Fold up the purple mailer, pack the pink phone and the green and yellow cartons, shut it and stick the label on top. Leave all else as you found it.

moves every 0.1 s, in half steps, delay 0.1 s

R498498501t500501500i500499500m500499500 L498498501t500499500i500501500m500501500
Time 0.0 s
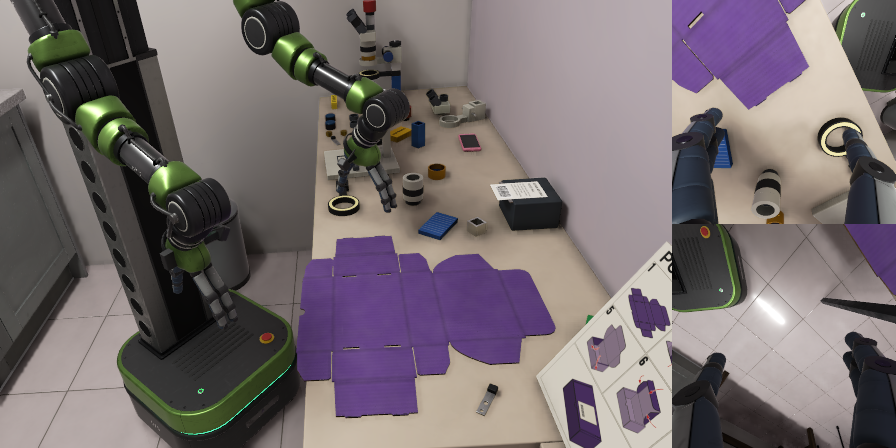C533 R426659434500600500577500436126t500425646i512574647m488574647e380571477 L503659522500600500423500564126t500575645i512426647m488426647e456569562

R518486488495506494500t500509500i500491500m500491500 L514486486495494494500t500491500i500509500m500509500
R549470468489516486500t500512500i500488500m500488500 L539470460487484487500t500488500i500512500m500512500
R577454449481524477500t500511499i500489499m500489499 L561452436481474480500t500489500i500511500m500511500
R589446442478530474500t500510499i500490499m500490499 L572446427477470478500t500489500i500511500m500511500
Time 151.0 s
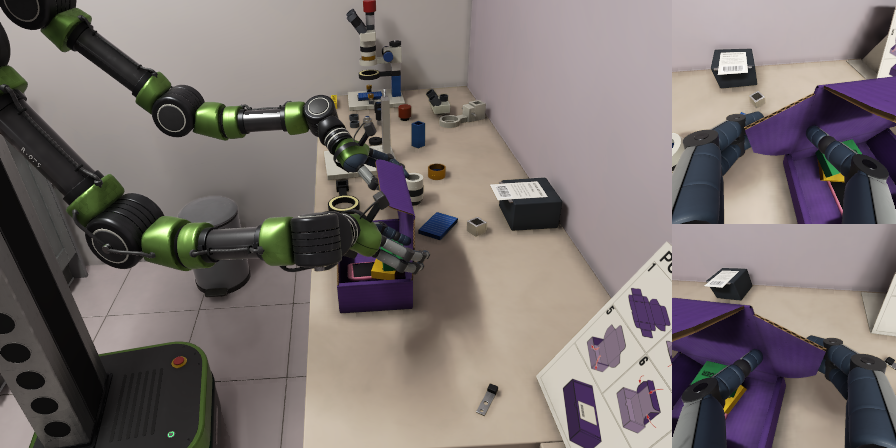C533 R522645446581553526530501405047t500469646i512530647m488534647e399621438 L521645509581553476472500404047t500532645i512470647m488467647e395610552

R489496506500528500500t500513496i500491498m500488498 L489498496500472500500t500495499i500504499m500505499
R489498506500528500500t500520493i500485496m500481496 L489498496500472500500t500486496i500509497m500513497
R488498507499528498500t500520493i500485496m500481496 L487498497502472499500t500479492i500515495m500520495
R486498509499526498500t500517494i500486496m500480495 L488498495502474499500t500481493i500515495m500519495
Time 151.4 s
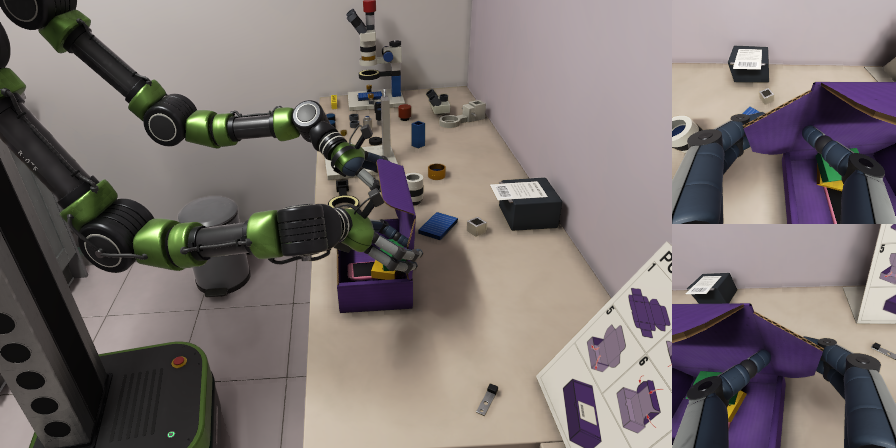C533 R521645446583554513515500401028t500481643i512522645m488530646e393626442 L520645508584554490488500401038t500526644i512476646m488468646e390614549

R486496509499526498500t500512496i500488497m500483496 L485496494499474498500t500484495i500514497m500519496
R485496510500526500500t500508498i500491498m500485496 L485496491499474498500i500510498m500516497
R485498510501526502500t500507498i500493498m500486496 L484498493498474501500t500492499i500508499m500514497
R482498510501526502500t500508498i500493498m500488497 L484498493498474501500t500491498i500508498m500514497
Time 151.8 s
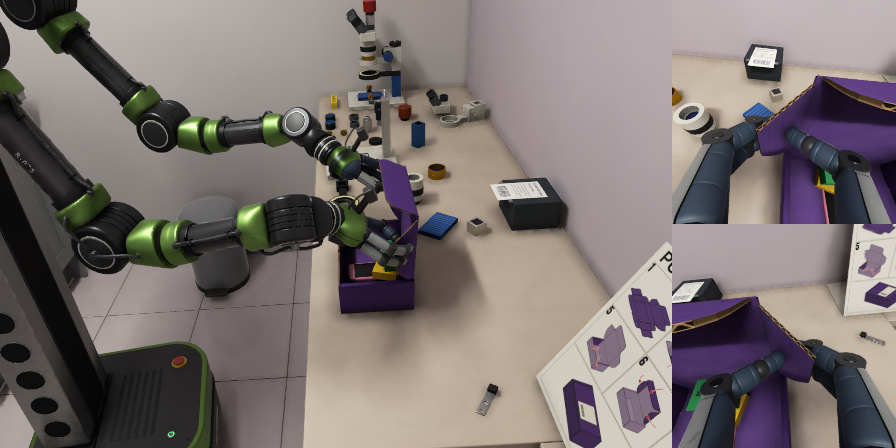C533 R519645447585553500500500400003t500493639i512509642m488517644e388629445 L518645508585553502503500400006t500509639i512491642m488482644e387617546

R480500511501526502500t500509497 L481500492500474503500t500490496i500508497
R476502515503530500500t500510496i500494498 L475502489497468503500t500488495i500509497m500513496
R470504520504532499500t500511495i500492497m500488496 L469504484496468501500t500487495
R464504522504518499500m500487496 L464504478494480499500
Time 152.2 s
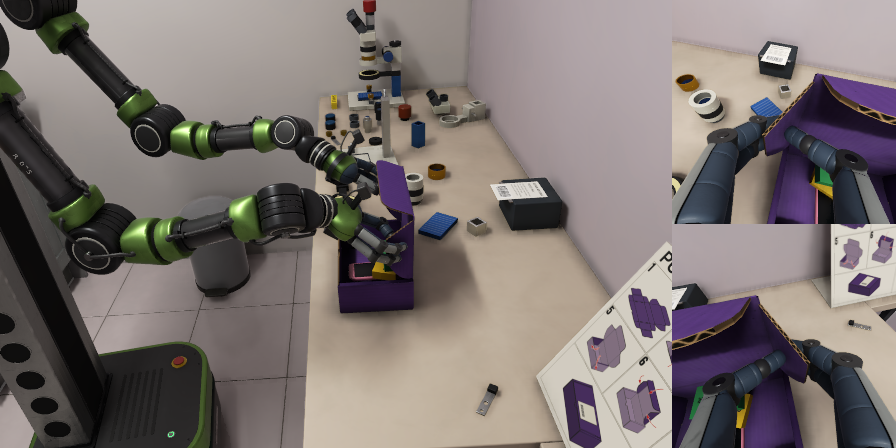C533 R516645449583554487484501401001t500493640i512508643m488515645e383631448 L516645506582555515518500402002t500509641i512494642m488485645e384618543

R462506523504500499500t500511496i500491497 L464506478496500498500i500509496m500512495
R467506522500484497500 L468506480499516496500t500489495i500511496m500513495
R472508523499478496500i500489496m500488496 L473508480501522494500t500489495i500512495m500512496
Rt500511495i500487495 L483506486t500488495i500513495m500510497
